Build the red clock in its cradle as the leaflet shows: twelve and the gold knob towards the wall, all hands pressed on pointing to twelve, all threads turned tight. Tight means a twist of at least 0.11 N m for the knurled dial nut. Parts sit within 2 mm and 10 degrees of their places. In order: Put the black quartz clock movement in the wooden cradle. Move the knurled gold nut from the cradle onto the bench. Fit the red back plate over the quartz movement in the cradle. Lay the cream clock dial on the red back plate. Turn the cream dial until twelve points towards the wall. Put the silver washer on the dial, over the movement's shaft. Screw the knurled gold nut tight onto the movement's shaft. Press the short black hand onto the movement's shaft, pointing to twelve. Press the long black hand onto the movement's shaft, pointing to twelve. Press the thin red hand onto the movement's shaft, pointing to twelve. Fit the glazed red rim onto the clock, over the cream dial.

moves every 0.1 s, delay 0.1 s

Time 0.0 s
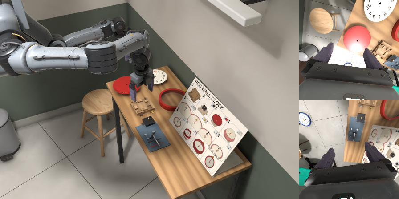C543 R490740519500600501574500568094e461644456 L456771642502600500567499426094e372727606

hold
B500498506
B499493520
B497488537
B496483551
B496480559
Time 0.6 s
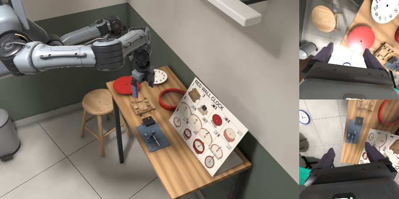C543 R491740526500600501568500573094e465644460 L448771647502600500572498431094e368727605

B497480558
B497483550
B498488537
B499494518
hold
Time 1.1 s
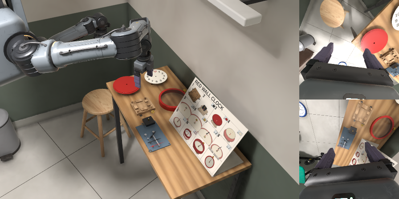C543 R491740545500600500553500585094e479644476 L427771655502600500584498446094e356727599

hold
hold
hold
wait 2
R500503500e500503500 L500503500e500503500
R500510500e500510500 L500510500e500510500
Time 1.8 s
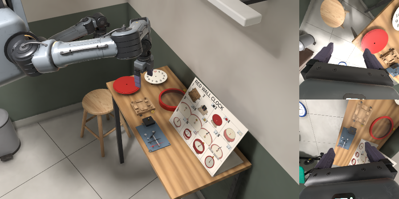C543 R492740545500600501554500584094e479644477 L427771655502600500584498445094e356727599

R500518500e500518500 L500518500e500517500
R500524500e500522501 L499524500e500521500
R500526500e500524501 L500526500e499522500
R499523500e500522500 L500523500e499521500
R500520500e500520500 L500520499e500520500
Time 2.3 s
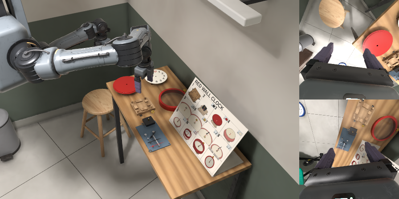C543 R492750545500600501553500584094e479654477 L427782655502600500584498445094e355736599

R500518500e500519499 L500517500e500520500
R500513500e499516499 L500512500e501519500
L500505500
hold
hold
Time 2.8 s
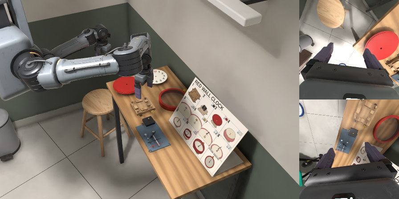C543 R491758544500600501554500584094e479662477 L427790655502600500584499445094e356746599

hold
hold
R502508502500511500480 L496503500508499493460
R504516503500523500500 L492505501517498485460
R502526503500533501500 L486508499525496478460
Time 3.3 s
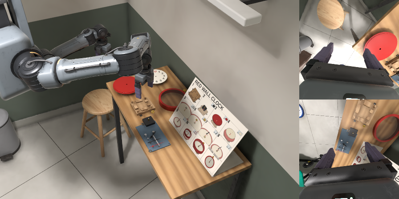C543 R493759545500600501559499581094e479663477 L427789656506600505584497446094e352748597

R504530505500540500500 L485506499531496473500
R505528505500540500500 L486504497532497471500e397508513
R503524504500538500500 L486503495530498471460e413493521
R504523503500539500500 L486502494529498470460e437487518
R504525502500541500500 L483502494530498469463e461486518
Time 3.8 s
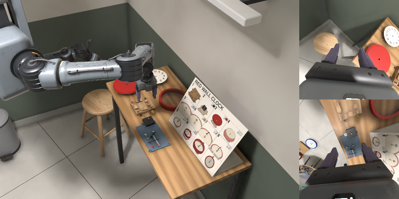C543 R494773547499600500597501524074e480674481 L419792655547570554583485447053e308756598

R503527502500542499500 L479502495531497468500e484494506
R502528503500542499500 L478500496529497467500
R503528502500543500500 L482501493513497466500e508513470
R504529501500543500500 L487504493490497466500e502510471
R502529502500541500500 L490505497475498465500
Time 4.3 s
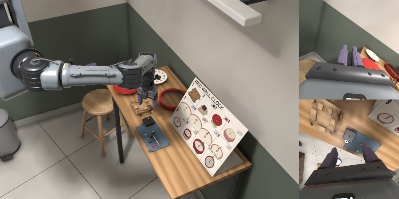C543 R496788548500600500585500447074e479686485 L410793651566503575570462440016e299755596

R501530503500536500500 L491505498471500465500
R501528502500525500500 L492506496470500465500
R501523500 L492507496470500465500e495502486
R501514500501502499500 L492507496470500465500e495502487
R500506500 L492506497470500465500
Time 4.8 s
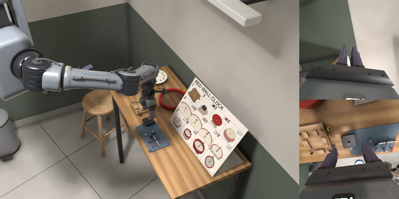C543 R497803549499600500545500411074e477697489 L405796649566500575524405479016e296757585

R500501500500500500500 L492506496470500465500
L492507496470500465500
L492507497470500465500
L492507497470500465500
L492507496470500465500
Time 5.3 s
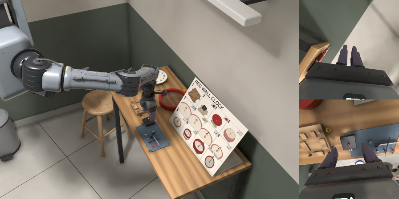C543 R497805549500600500545500411074e476698489 L400800647566500576460415534016e294758575

L492507496470500465500
L492507496470500465500
L492506497470500465500
L492507497470500465500
L492506497470500465500
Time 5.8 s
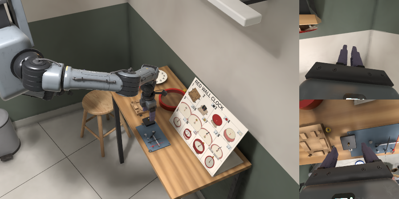C543 R497805549500600500545500411074e476698489 L396803645565500576425486565016e295758564

L492507496470500465500
L492507496470500465500
L492507496470501465500
L492506496470500465500
L492506497471500466500
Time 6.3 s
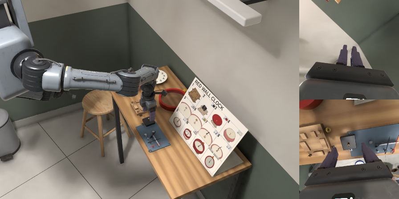C543 R497805549500600500545500411074e476698489 L391807643566500575444568548016e297758553

L493506496472500467500
L493505497477500473500
L495504498484500481500
L497503500489500487500
L499502500493500491500
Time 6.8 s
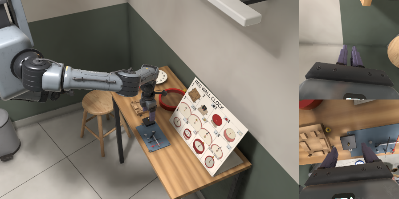C543 R497805549500600500545500411074e476698489 L387810641566500576491599507016e301757547

L499501500496500495500
hold
L500500500
hold
hold
R500502500
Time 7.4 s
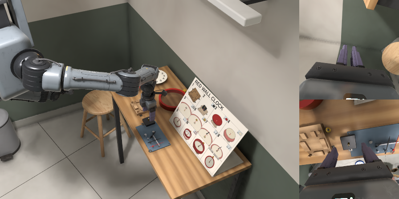C543 R497805549500600500545500411074e476698489 L387811641565500576500600500016e302757546

R499510500
R498518500
R499521500499500501500
R500519501
R500517501
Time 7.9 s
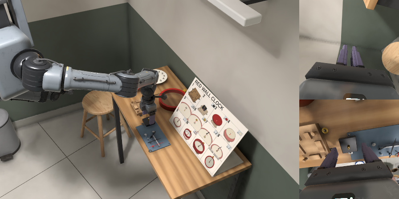C543 R496812549499600500545500411074e475702492 L387811641565500576500600500016e302757546

R500514499
R500509499
hold
hold
R500499500500500499460
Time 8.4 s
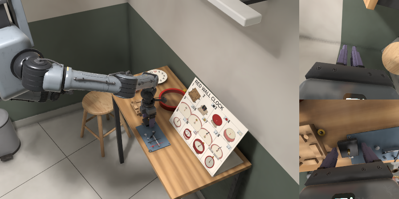C543 R496817549499600500545500411074e473705494 L387811641565500576500600500016e302757546

R500500500500500499460
R500500500500500500460
hold
R500500500500500500460
R500500500500500500460
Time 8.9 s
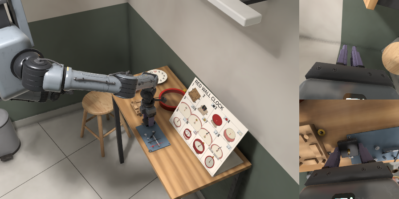C543 R496817549500600500545500411055e473705494 L387811641565500576500600500016e302757546

R500500500500500500490
R500500500500500500490
R500500500500500500490
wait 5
R500490501500506500500
R500480502501514500500
R500477503501528500500
R499480503501540500500e503495490
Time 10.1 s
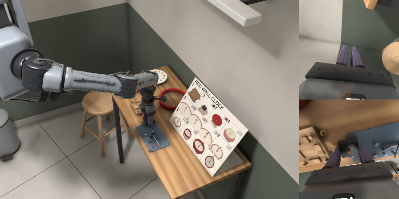C543 R496813550500600500535500407055e474704492 L387811641565500576500600500016e302757546

R497482506502545500500
R497483509502546500500
R496487511502547501500
R496490513502547501500
R495494514502547502500
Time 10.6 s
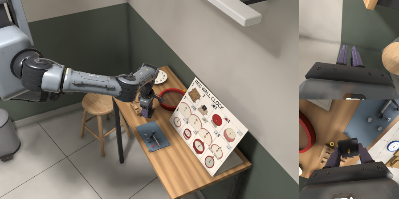C543 R495803554501600504455504411055e475704487 L387811641565500576500600500016e302756546

R494496516502547502500
R494498517502546502500
R494499519503546502500
R493501520503546502500e494509512
R493501520503547503500e494508513
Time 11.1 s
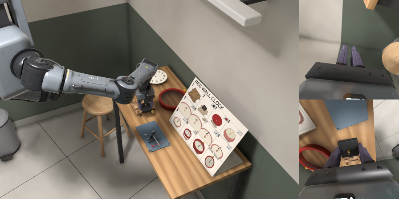C543 R492801563502600507402503479055e472709491 L387811641565500576500600500016e302756546

R493500520503547503500
R493500520503547503500
R493502519503546504500
R493504518503545504500
R494507516503538503500
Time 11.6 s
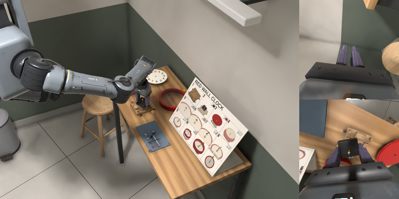C543 R488802573503599510422496563055e467715499 L387811641565500576500600500016e302757546

R495511514503529502500
R496516511502516501500
R497517508
R499511505
R500504501500500500500
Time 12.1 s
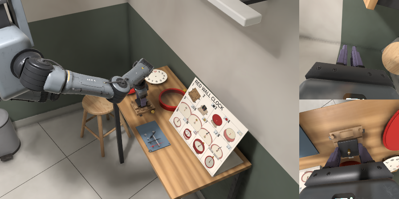C543 R486809581504599512457491590055e462720505 L387811641565500576500600500016e302757546

hold
hold
hold
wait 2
R502500501
R504501502
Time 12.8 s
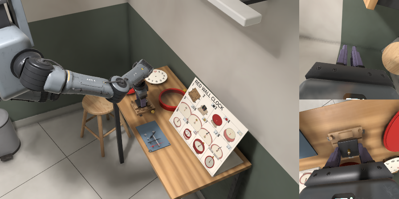C543 R486810581504599512457491590055e462720505 L387811641565500576500600500016e302757546

R503502502500501500500
R501503501
R500503500
R499502499
R499501498
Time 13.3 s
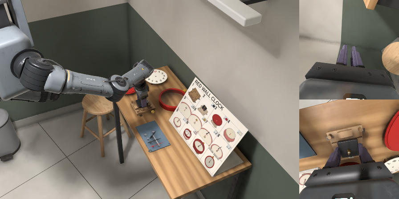C543 R487811581504599512458491590055e461720507 L387811641565500576500600500016e302757546

R499500497
R500500497498500500500
R500501499497500501500
R500502500495500501500
R500503500494500502500
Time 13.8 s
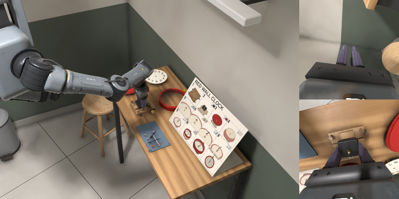C543 R486811580504599509458493591055e461720508 L387811641565500576500600500016e302757546

R500504501494500502500
R500504501495500502500
R500503501497500501500
R500502501
R501501500
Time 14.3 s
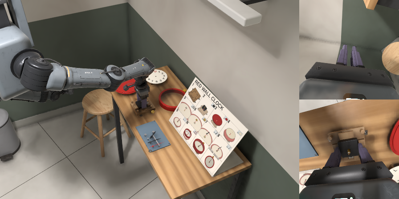C543 R486813581501600500458500591055e456716520 L387811641565500576500600500016e302757546

hold
hold
hold
R500500501500500500513
hold
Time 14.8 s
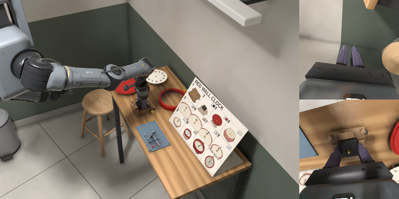C543 R487814581501600500458500591055e455716521 L387811641565500576500600500016e302757546

hold
hold
hold
hold
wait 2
R499489500
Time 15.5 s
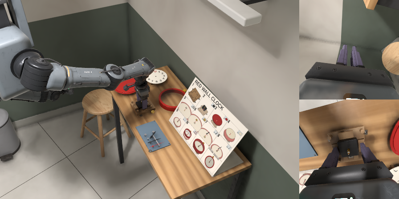C543 R487814581501600500458500591068e455716521 L387811641565500576500600500016e302757546

R500477499500500500460
R503475499500499500460
R503480499500497499460
R504489498502486496500
R507496496504473493465e515500473
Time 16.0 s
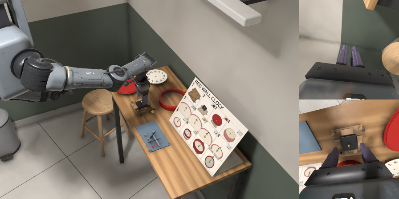C543 R487804581501600500456500590061e460714516 L387811641566500576500600500016e302757546

R510499494505464490500
R513499494505459487500
R514500493503457484500
R514500493501458485500
R514503491499458492500
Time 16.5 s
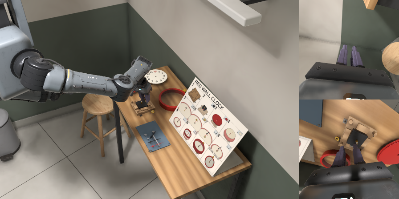C543 R493803578518597514410510543026e468714498 L387811641566500576500600500016e302756546

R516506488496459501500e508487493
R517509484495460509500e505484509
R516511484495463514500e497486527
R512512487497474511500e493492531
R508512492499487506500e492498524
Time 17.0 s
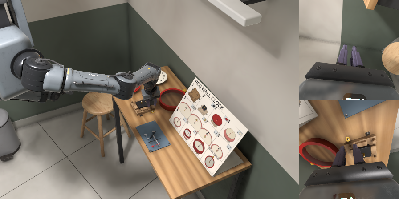C543 R502807570499598518405505469026e471707499 L387811641565500576500600500016e302757546

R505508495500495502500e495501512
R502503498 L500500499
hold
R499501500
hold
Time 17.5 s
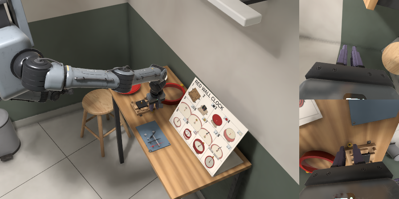C543 R504810568492598517410500457026e469707505 L387811641565500576500600500016e302756546

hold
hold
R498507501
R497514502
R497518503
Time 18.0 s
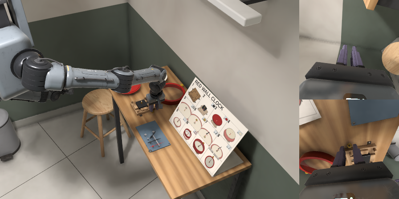C543 R503812568492598517409500457026e468707506 L387811641565500576500600500016e302756546

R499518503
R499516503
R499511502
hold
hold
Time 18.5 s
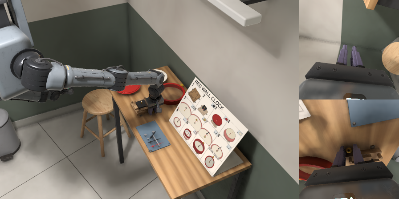C543 R503820570492598517409500458026e461713514 L387811641565500576500600500016e302756546

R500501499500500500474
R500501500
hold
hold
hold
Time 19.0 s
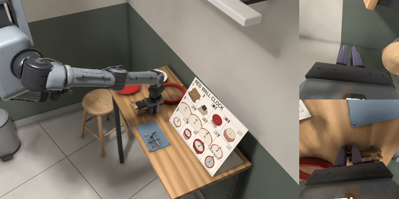C543 R503820570492598517409500458017e461713515 L387811641565500576500600500016e302756546

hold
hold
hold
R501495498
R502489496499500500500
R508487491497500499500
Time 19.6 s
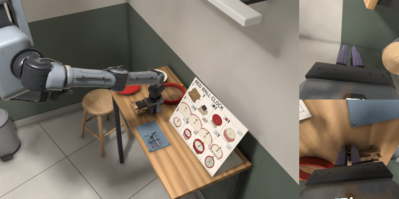C543 R503819569492598517409500458017e462712514 L387811641565500576500600500016e302756546

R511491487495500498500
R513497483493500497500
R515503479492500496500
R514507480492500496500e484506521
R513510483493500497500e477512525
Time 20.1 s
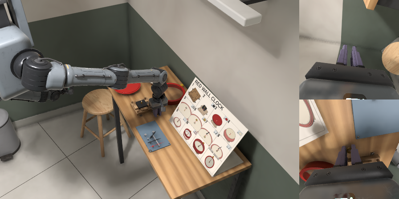C543 R510817560497600506409500458017e463710514 L387811641565500576500600500016e302756546

R509509492496500497500e482512517
R505508497498500498510
R502505498499500499509
hold
R500501500
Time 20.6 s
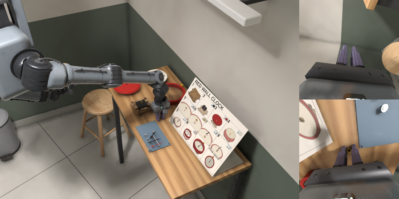C543 R513821557500600500409500457026e456714521 L387811641565500576500600500016e302757546

hold
hold
R500500500
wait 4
R500490499e516486490
R500477499e532472477
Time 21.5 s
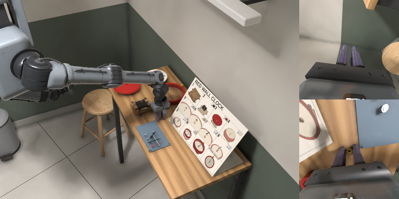C543 R513821556500600500409500457026e456715521 L387811641565500576500600500016e302757546

R503463501500500500500e536464469
R501459501
R498467500
R498478500
R499490500
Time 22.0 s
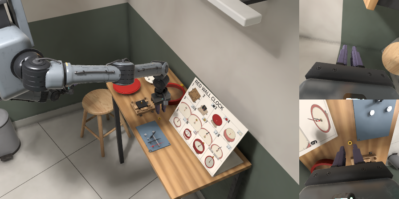C543 R513804557501600500409500458026e471699507 L387811641566500576500600500016e302757546

hold
hold
hold
R500500500
B500500496
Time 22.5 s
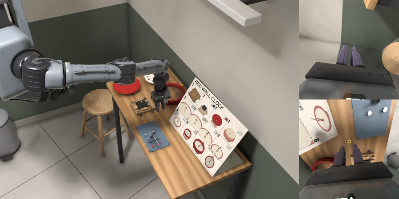C543 R513801557500600500409500458026e472697506 L387811641565500576500600500016e302757546

B500500485
B500500469
B500501454
B500501442
B500501435
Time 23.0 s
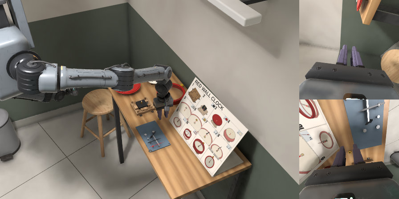C543 R516801539500600500405500468026e470697495 L401811636573500568500600500016e304757550

B500500432
B500500432
B500501438
B500501447
B500500461
